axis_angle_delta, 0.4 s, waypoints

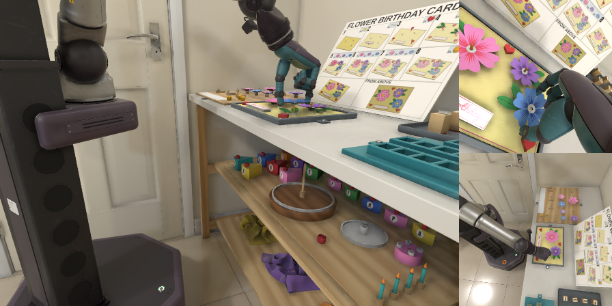R 278 -495 825, 1 0 -100, 78 -62 1, 38, tips 16 10 125, 15 84 126, 6 43 69, -10 41 61, -21 40 55. Base. Camera -352 -697 901, 81 50 -31, 52 -85 0

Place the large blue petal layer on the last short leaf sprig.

position: 0.0 0.1 -1.8; rotation: -0.89 0.45 0.10 0.5; gripper: 2.4; thumb: 0.0 0.3 0.0; index: 0.0 -0.3 0.0; middle: 0.0 0.0 0.0; ring: 0.0 -0.1 0.1; little: 0.0 0.0 0.0
base: 0.0 0.0 0.0
